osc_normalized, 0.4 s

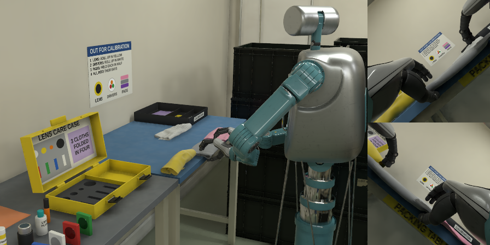R 486 -92 830, 80 11 -60, 59 8 80, 40, tips 15 20 124, 21 75 125, 4 76 125. L 486 83 830, 80 -11 -59, -59 8 -80, 41, tips 15 -19 124, 21 -74 125, 4 -76 125. Base. Camera -141 1791 1462, 38 -89 -26, -92 -40 1

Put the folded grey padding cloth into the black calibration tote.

[-0.020, 0.004, 0.015, 0.000, 0.000, 0.000, 0.32, 0.005, 0.019, 0.001, 0.000, -0.023, 0.000, 0.000, -0.029, 0.000, -0.017, 0.000, 0.017, 0.000, 0.000, 0.000, 0.53, 0.007, -0.085, -0.019, 0.000, 0.062, -0.012, 0.000, 0.031, -0.006, 0.000, 0.000, 0.000]
